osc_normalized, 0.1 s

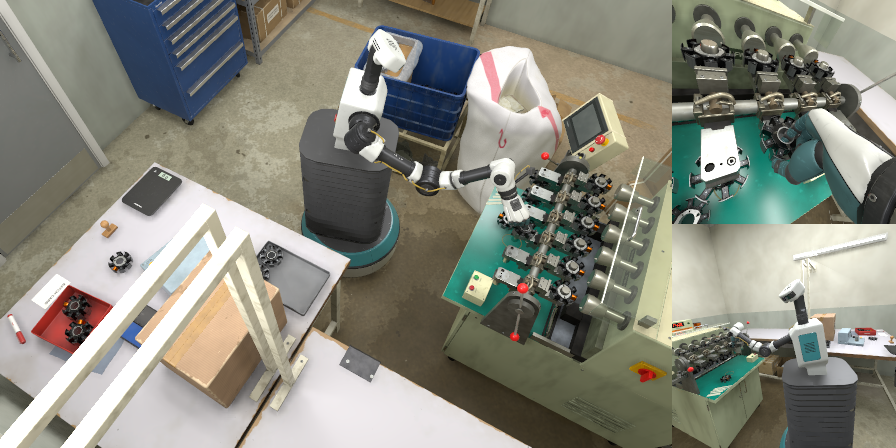R 702 -338 959, 26 11 -96, 53 -84 5, 12, tips 15 28 124, 16 66 125, 6 45 63, -10 43 56, -22 42 51. Base. Camera 229 -1410 2469, -11 52 -85, 98 21 0

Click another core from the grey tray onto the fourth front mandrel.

[0.001, 0.000, -0.003, 0.000, 0.000, 0.000, 1.00, 0.000, 0.000, 0.000, 0.000, 0.000, 0.000, 0.000, 0.000, 0.000, 0.000, 0.000, 0.000, 0.000, 0.000, 0.000, 0.000, 0.000, 0.000]
